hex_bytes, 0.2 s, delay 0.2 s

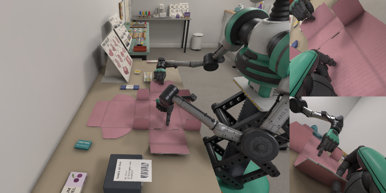R 106 525 929, -9 72 -69, -9 -70 -71, 0, tips 17 33 107, 20 47 107, 7 46 65, -10 42 56, -22 42 51. L 109 547 662, -1 100 1, -2 1 -100, 66, tips 15 9 124, 15 -101 125, 6 -44 74, -10 -40 66, -21 -39 59. Base. Camera 560, 0 55 84, 100 0 0

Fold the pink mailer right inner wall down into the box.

80F8E87819BB7FD803FFF800800800800800800800800800800800800800800800800800800800800800757800800800800800800800800800800800800800800800800800800
